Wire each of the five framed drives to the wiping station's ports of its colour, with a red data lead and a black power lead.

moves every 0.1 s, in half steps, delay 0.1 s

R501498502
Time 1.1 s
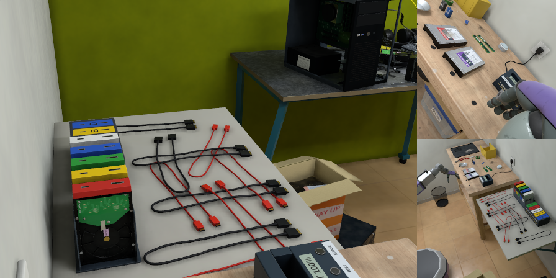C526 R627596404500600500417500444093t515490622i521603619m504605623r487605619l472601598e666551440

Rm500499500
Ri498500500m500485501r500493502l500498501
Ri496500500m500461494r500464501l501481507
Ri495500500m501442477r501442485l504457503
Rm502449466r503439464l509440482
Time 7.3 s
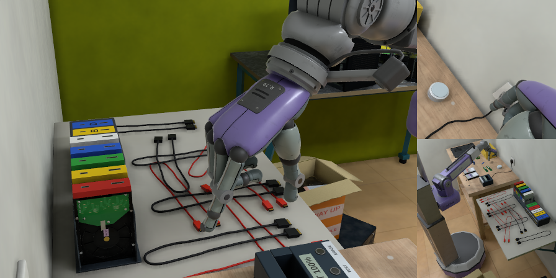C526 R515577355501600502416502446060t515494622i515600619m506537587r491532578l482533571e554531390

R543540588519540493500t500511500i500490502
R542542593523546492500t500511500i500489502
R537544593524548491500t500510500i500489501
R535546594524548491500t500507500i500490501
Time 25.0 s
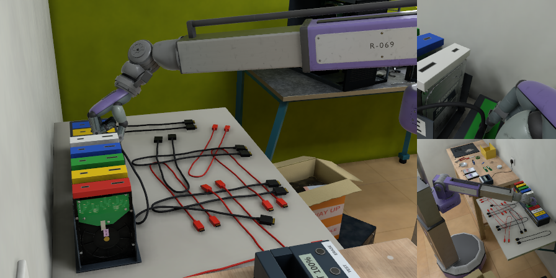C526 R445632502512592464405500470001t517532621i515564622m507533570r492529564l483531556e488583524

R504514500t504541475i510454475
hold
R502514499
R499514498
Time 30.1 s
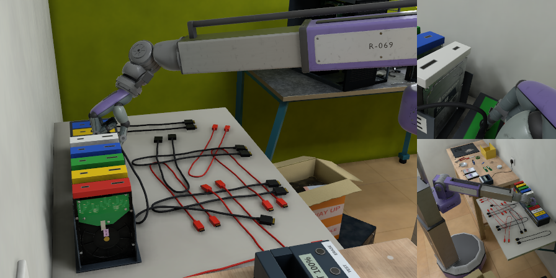C526 R446633502512593464405501470007t518529620i515570623m507533570r492529564l483531556e489583524

R500494500t498497501m499501510r499501506l500499507
R501486502t498497501i500499500m499501507l500501507
R500476504m499502509r500500506l500501504
R499466507i500499500m500502507r500500505l500501503
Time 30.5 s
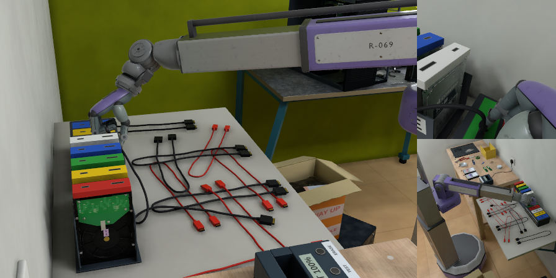C526 R445632502512593464405501470012t516525621i515571623m507534578r492530570l482530562e489582524

R497450512m500502507r500500504l500501507
R498440514m500501504r500502504l500501506
R499456512r500501502l500501502
R500482504r500501502l500501502
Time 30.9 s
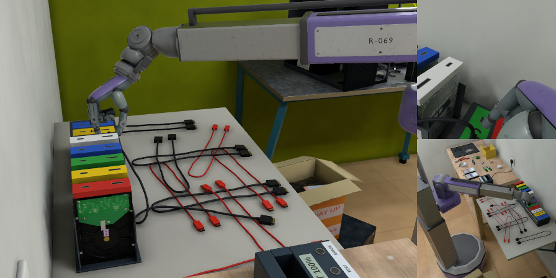C526 R445623504512593464405500470014t516524621i515570623m506536585r492530576l482531568e488575526

hold
R502498499
Rl500500501
R500484500501500502500t499502500i500498500
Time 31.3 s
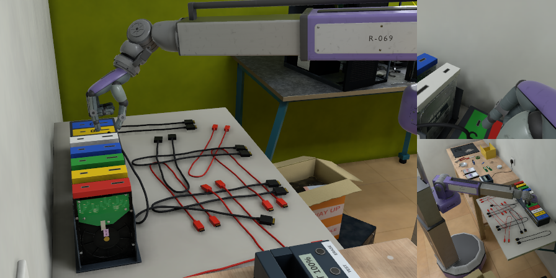C526 R445621505512593464405501470014t516524621i515570623m506536586r492531578l482532570e488573527

R496460502502500504500t500508498i501492499r500500498
R491438504501500506500t499500500i500501500r500500499
R484430508502500510500t500503500i500497500
R484442508502500510500t501514496i502485497m500499497r500499497l501500498
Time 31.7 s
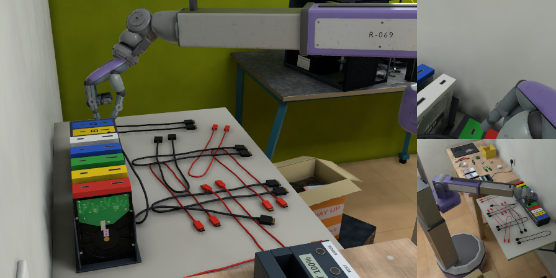C526 R443612506509593465405498470009t515528621i516567623m506536586r492531578l482532570e488567527

R491470504t500500501i499500500m500500501r499500500l500500501
Rt500495502i499506501
Rm500501502
hold
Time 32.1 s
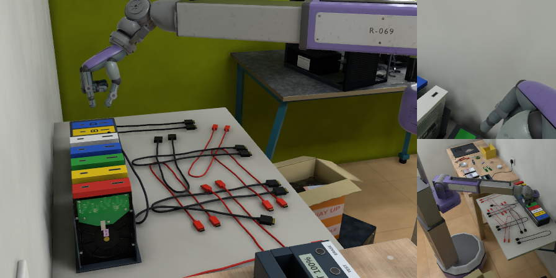C526 R441607507506594466405495470007t515529622i515567623m506536587r491531578l481532570e488562527

Ri500501500
B501506500
B502516500
B503527500
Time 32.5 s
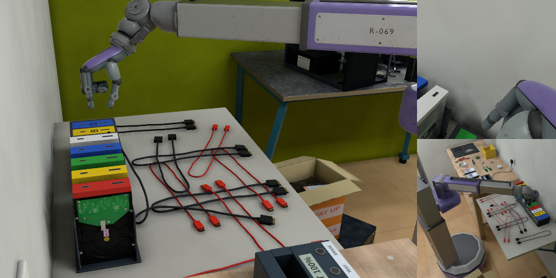C526 R442607506506594466405495470012t515526622i515569623m506536587r491531578l481532571e488562527

B504538500
B505548500
B506555500
B507561500
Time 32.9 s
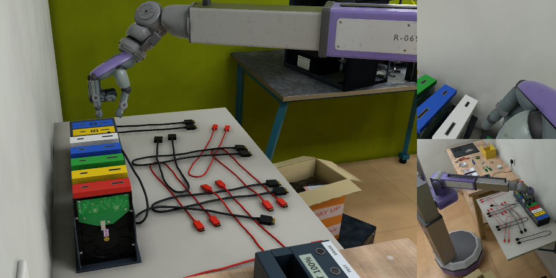C526 R449607493506594466405495470012t515526622i515569623m506536587r491531578l481532571e495562513

B507565500
B507567500
B507568500
B507566500
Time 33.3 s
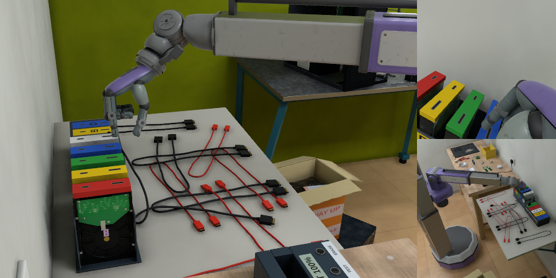C526 R463607465506594466405495470012t515526622i515569623m506536587r491531578l481532571e508562490

B507561499
R501498502 B506556499
B505548500
B504539500
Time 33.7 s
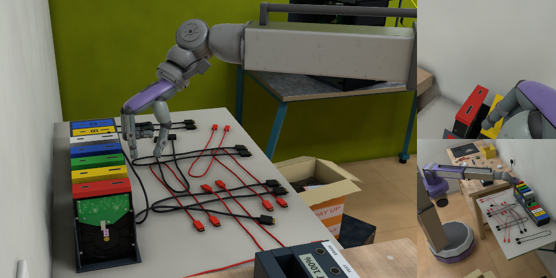C526 R475607443506594466405495470012t515526622i515569623m506536587r491531578l481532571e520562467

B504528500
B502517500
hold
hold
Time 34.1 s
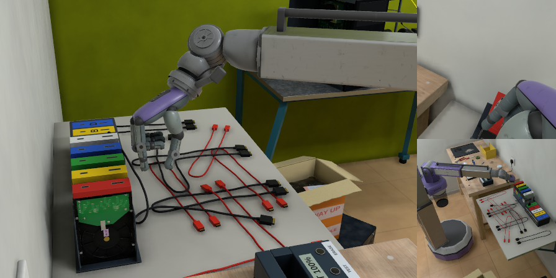C526 R480607434506594466405495470012t515526622i515569623m506536587r491531578l481532571e526562455

hold
hold
hold
R522508509509518491500
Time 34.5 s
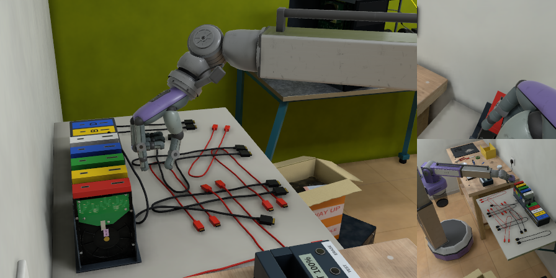C526 R480607434506594466405495470012t515526622i515569623m506536587r491531578l481532571e527562455

R540518519518536483500
R551522525526550475500
R550522523529554473500
R549522524531556472500
